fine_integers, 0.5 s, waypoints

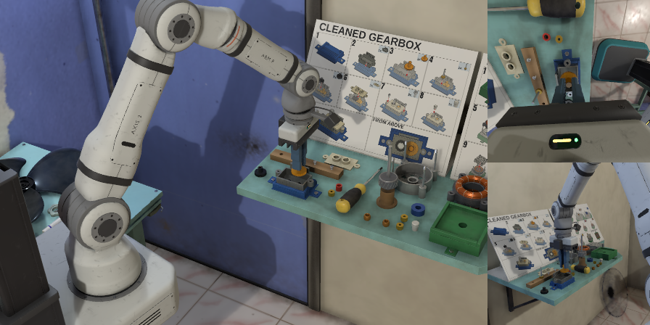R 552 -111 78, -1 1 -100, -98 -19 1, 11. Camera -559 -1036 1108, 58 58 -58, 68 -73 -5
55178,-11094,7825,-24267,19926,159,1110

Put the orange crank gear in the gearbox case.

55233,-11041,6299,-24273,19926,117,24
